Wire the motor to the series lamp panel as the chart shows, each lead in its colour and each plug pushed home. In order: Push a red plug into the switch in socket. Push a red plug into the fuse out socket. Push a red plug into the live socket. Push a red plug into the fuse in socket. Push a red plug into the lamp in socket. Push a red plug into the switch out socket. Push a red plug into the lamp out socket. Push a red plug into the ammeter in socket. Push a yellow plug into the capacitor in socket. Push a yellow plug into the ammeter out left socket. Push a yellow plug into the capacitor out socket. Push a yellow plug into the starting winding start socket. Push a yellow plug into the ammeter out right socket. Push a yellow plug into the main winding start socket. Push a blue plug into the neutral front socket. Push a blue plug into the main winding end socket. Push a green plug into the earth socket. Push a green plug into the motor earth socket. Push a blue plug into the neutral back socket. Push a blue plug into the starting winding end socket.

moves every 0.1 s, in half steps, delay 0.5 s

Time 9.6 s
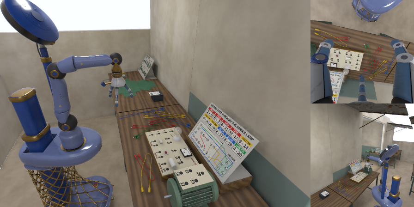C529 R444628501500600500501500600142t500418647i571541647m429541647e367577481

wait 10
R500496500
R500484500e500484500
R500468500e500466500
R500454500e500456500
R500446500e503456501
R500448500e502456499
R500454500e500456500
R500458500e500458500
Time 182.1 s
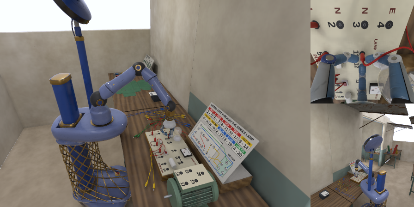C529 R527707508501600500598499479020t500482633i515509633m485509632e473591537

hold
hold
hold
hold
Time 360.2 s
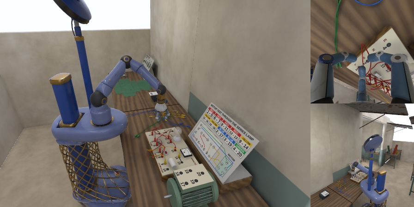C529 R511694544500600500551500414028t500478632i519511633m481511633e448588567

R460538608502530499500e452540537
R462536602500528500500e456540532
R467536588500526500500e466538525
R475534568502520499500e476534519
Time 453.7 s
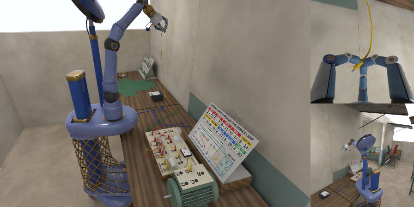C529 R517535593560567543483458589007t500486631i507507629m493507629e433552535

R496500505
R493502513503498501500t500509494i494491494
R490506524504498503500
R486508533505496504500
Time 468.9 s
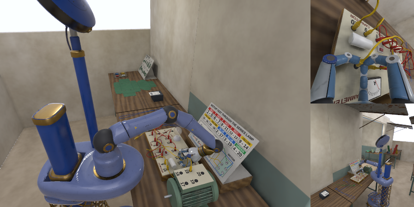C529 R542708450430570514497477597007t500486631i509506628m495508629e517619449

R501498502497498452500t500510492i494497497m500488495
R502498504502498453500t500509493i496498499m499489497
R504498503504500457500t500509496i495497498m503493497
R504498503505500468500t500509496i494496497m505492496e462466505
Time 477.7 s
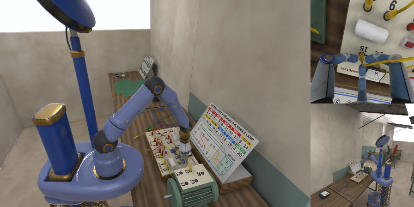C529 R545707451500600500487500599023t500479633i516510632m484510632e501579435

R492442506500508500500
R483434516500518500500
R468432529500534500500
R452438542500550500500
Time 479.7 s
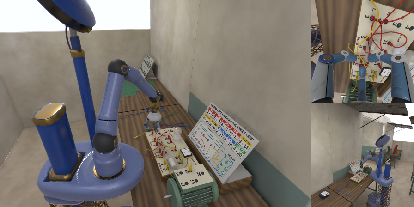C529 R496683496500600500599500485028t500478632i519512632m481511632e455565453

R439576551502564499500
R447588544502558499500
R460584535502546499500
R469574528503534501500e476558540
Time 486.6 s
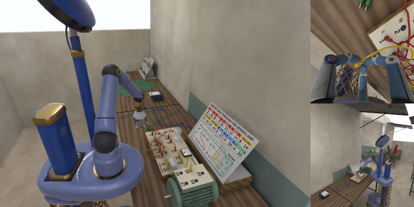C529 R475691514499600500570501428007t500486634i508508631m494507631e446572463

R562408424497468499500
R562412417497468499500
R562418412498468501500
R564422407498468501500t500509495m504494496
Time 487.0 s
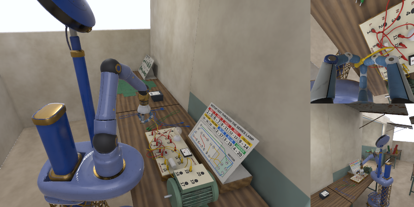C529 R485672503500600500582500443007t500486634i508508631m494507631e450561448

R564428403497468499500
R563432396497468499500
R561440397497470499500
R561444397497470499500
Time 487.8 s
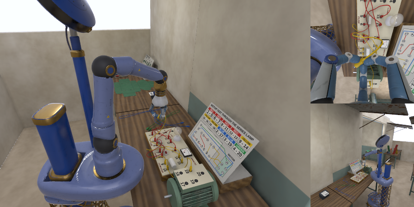C529 R511639464500600501599500486007t500486634i508508631m494507631e452552414

R536470440497482499500
R531474447498486501500t500508495i496494497
R527480456498488501500m503494496
R521484466499490498500i496495497
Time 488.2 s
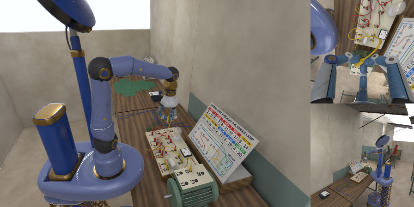C529 R522630445500600500600500505007t500486634i508508631m494507631e452551408

R514488475499494498500t500507496i498496498m501495498
R509490484500496500500
R506498486504494503500
R501508486509490504500
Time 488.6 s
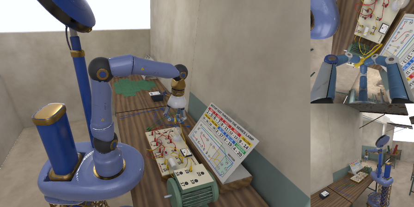C529 R529624433500600500599500517007t500486634i508508631m494507631e453552408

R498520476519482510500
R496530463532472513500
R497540452544462515500i497495498e541508535
R497546443555456514500t500508495i496495497m503495497
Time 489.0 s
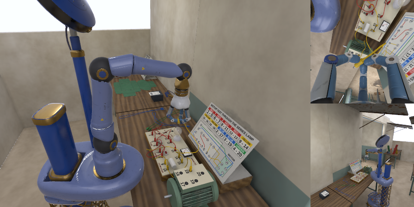C529 R532622429500600501598500521008t500486634i508508631m493508631e453552409

R498548442559456509500i495494496m503494496
R499550439564458505500m504494496
R498552440564460502500
R497556443563464498500
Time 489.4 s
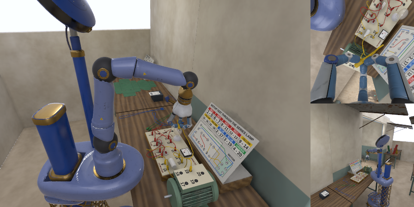C529 R531627424491598517593502537008t500486634i508508631m493508631e456552410

R495560453553472497500
R496562466539482497500e578556447
R496566480524490498500e554544457
R499570489511496499500e541538476
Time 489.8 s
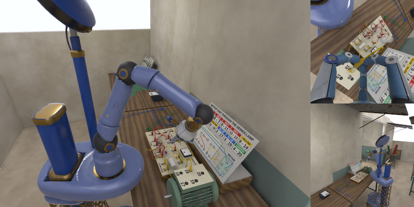C529 R530638411472578556575482563008t500486634i508508631m493507631e483561417

R499568498
R498560501
R500544500
R501528497
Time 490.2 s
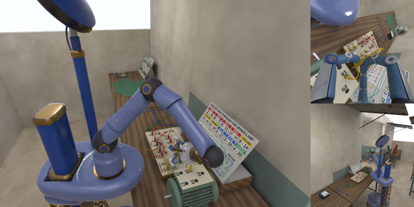C529 R529651404463558572565460565008t500486634i508508631m493507631e502573407

R500514500499500498500i496495497m503495497
Rt500507496i498496498m501496498
hold
hold
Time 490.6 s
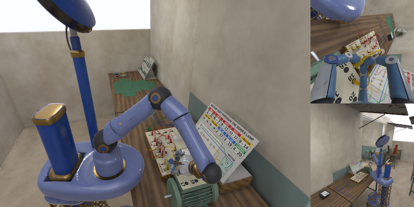C529 R529664403463557573564459565008t500486634i508508631m493507631e508580405

hold
R504512491500498500500
R509522486
R507520492501498502500
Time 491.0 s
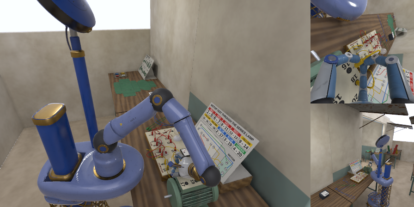C529 R529666403463558573564459565008t500486634i508508631m493508631e509580405

R504512503
R502508508
R502508508
R503506505
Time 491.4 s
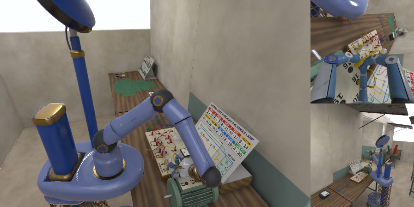C529 R530669402462558572564459565008t500486634i508508631m493508631e511582404

R503506501
hold
Ri497495497m502495498
Rt500507495i496494496m502494497
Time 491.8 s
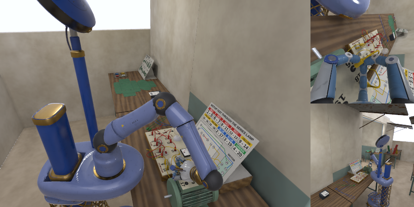C529 R530671403462557572563459566008t500486634i508508632m493508631e512584404

Rt500508495i495494496m503494497
Ri494494495m504494496
Rt500509495i494493495m504493496
hold
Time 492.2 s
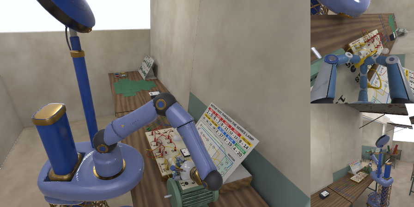C529 R531671403462557572563459566008t500486634i509508632m494508631e512584404

Rt500508495i495494496m503494497
Rt500509495m503494496
hold
Rt500508495
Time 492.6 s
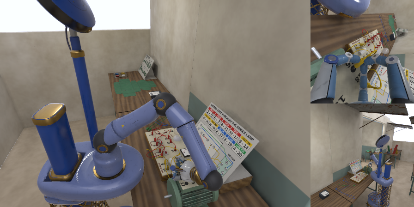C529 R531671403462557572564460566008t500486634i509508631m494508631e512584404

hold
hold
Rm502494497
Ri496494497
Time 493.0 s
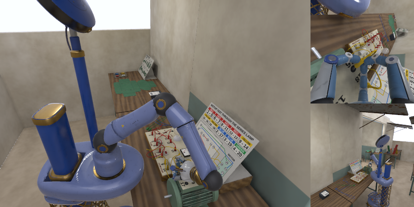C529 R531671403462557572564460566008t500486634i509508631m494508631e512584404

hold
hold
hold
hold
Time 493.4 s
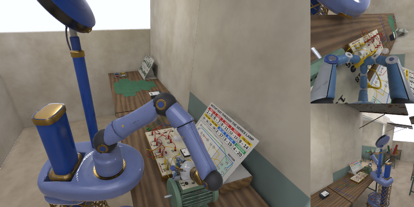C529 R531671403462557572564459566008t500486634i508508631m494508631e512584404

R503500496
R504500491499500498500
R505498488493498499500e501500511
R507498487482496500500
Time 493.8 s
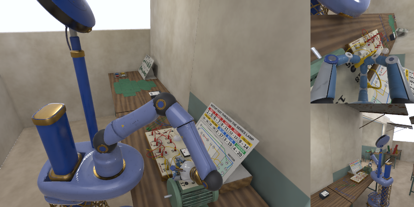C529 R531671403462557572564460566008t500486634i509508632m494508631e512584404

R509498491468492499500
R510498493457490496500i496495497
R510498497452492491500
R509498500450492488500m501492496
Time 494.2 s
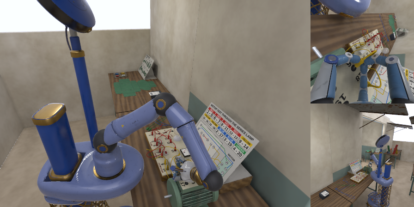C529 R531671402462558572563460566008t500486634i509508632m494508631e512584403

R505498502452494482500e448462564
R504500503455496479500
R504500503458498472500i495495497m502491496
R504500503462498468500i494494496m502493496
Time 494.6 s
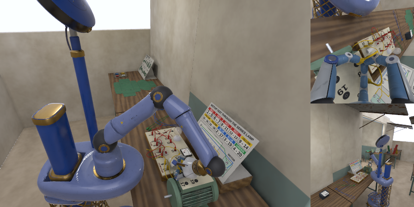C529 R533671400461577550558479578008t500486634i509508631m495509631e507578414

R503500501466498466500t500509495
R503500501472498465500t500508495
R506500499481500474500
R508502498489500483500
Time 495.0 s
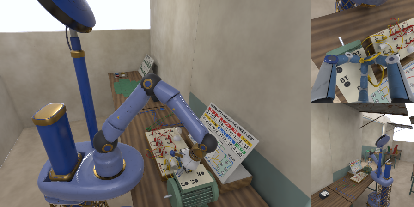C529 R534671400473594521554497584008t500486634i509507631m495508631e494570426

hold
R504502498
Rt500507496i494493495m502498499
R502502499
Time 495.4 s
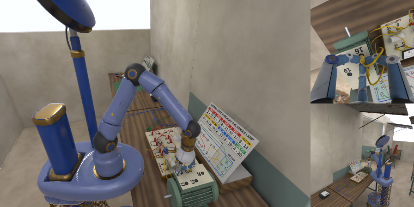C529 R535671399495600503554500584006t500487633i510508632m494504629e482563429

hold
hold
R502502499t500506496
Ri495494496
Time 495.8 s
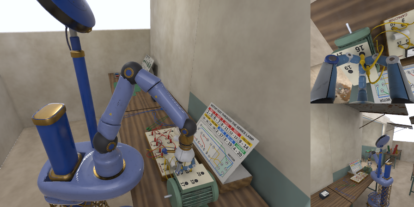C529 R536672399499600500554501584007t500487633i510509633m494504630e478561429

R502504499
R502506499
hold
R501504497
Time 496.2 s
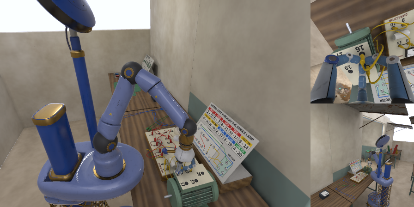C529 R536672399499600500554501584007t500487633i510509633m494504630e478561429

hold
hold
hold
Rt500505497m501499499
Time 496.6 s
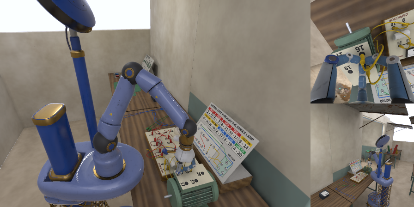C529 R536672399499600500554501584007t500487633i510509633m494504630e479561429

R500500500t500501498i500496498m497501501
R497496499t500496499i504499499m492504502
R497492499t500495500i506500500m491505503
R496488500t500495500i505501500m493504502
R496484500t500498500i504501501e488494502
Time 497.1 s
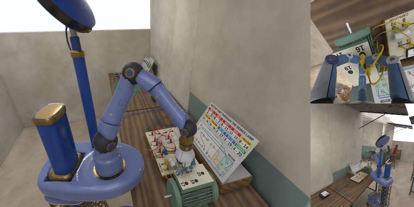C529 R536672399499600500554501584007t500487633i510509633m494504630e479561429

R496486500i501500500
R496490500
hold
R500498500
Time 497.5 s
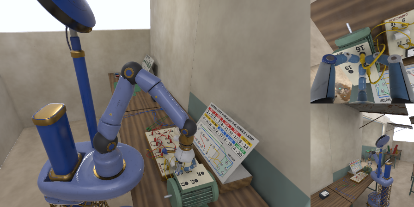C529 R536671399499600500554501584019t500482633i515509632m486508632e477561428

hold
hold
hold
R499498503t500505500i496498500m505497500
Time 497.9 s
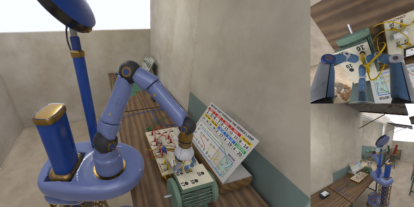C529 R535669399499600500554501584021t500482633i516509633m484509633e475560428

hold
Rt500505500i496498500m505497500
R500500500t500504500i496497500m505497500
Rt500504500i496497500m505497500
Rt500504500i496497500m505497500
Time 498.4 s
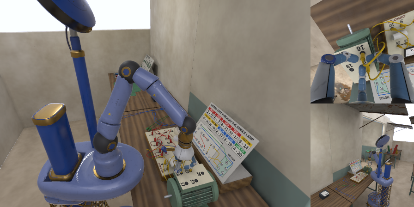C529 R535669399499600500554501584019t500483633i515509633m485509633e475560428

R503500501t500505500i495497500m505497500
R503502501t500500499i497499500m501500500
R502508499t500506496i492496495m508495494
R500512500t500511492i486492488m514492487
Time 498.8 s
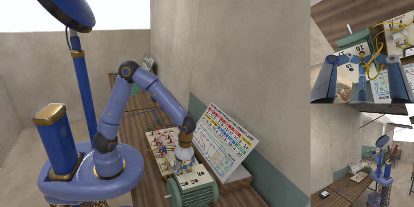C529 R535669399499600500554501584006t500489633i510506633m491505633e475560428

R500516500t500515489i482489483m519489482
R500518500
R500520500
R498520501
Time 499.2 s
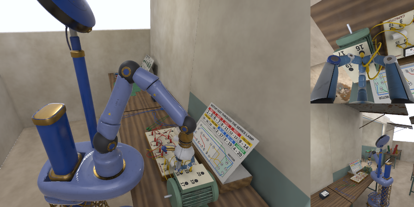C529 R535669399499600500554501584002t500490633i508505633m493504634e476560429

R498520501500500500500t500514490m519489483
hold
R501520502
hold
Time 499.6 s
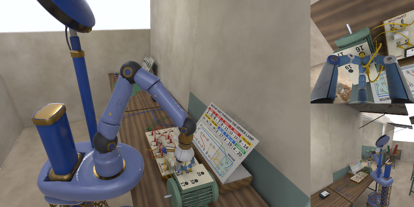C529 R535670399499600500554500584002t500491632i508505633m493504633e477560429

hold
R501510502t500512492i484491487m516490486
R498500501t500503496i494496493m506497493
R500498500t500491501i506504499m493504499
R500496500t500487502i511506500m488507500
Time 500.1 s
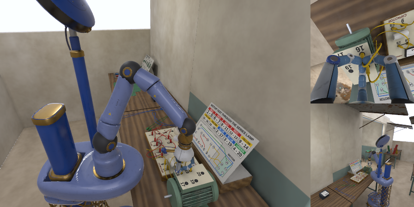C529 R535671399500600500554500584002t500491632i508505632m493504633e477560429

R500494500t500487501i512507501m486508501
R500494500t500494500i507504501m492505501
R500490500
R500482500t500501500
R500470500
